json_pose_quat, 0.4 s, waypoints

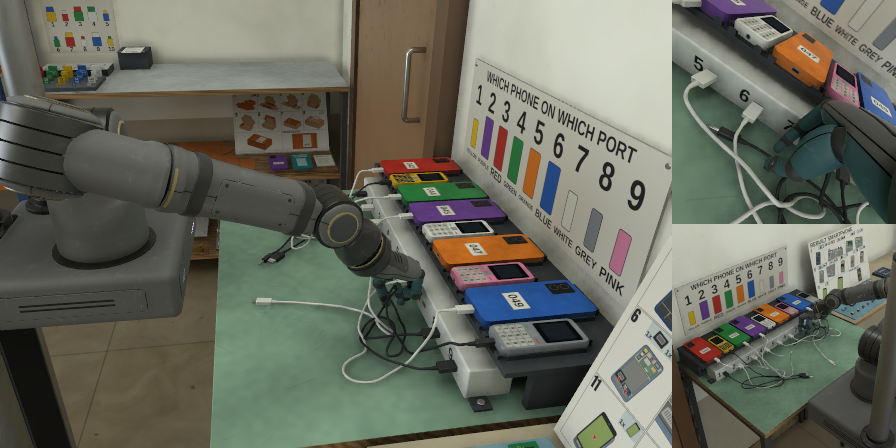R 489 -126 23, 0 26 -97, 100 1 0, 3, tips 13 28 105, 13 50 106, 5 37 59. Base. Camera 297 -776 502, 14 88 -46, 99 -15 1
{"arm": {"position": [0.489, -0.126, 0.023], "rotation": [0.091, -0.699, -0.703, -0.093], "gripper": 0.003, "thumb": [0.013, 0.028, 0.105], "index": [0.013, 0.050, 0.106], "middle": [0.005, 0.037, 0.059]}, "base": [0.000, 0.000, 0.000]}

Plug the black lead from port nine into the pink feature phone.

{"arm": {"position": [0.488, -0.108, 0.015], "rotation": [0.092, -0.695, -0.708, -0.092], "gripper": 0.006, "thumb": [0.013, 0.026, 0.104], "index": [0.013, 0.052, 0.106], "middle": [0.005, 0.037, 0.062]}}
